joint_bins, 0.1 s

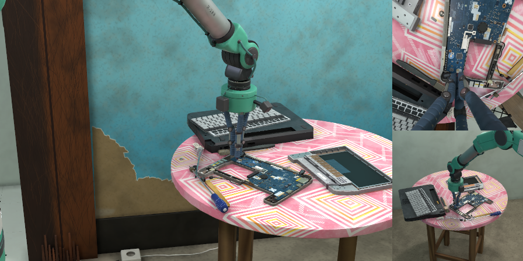R joints -31 50 26 59 0 45 -148, 782 455 34, 0 0 -100, -2 -100 0, 6. Torso joints 164. Camera 347 -1217 821, 17 91 -39, 98 -18 1

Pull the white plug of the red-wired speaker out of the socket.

127 126 129 129 126 127 146 28 128
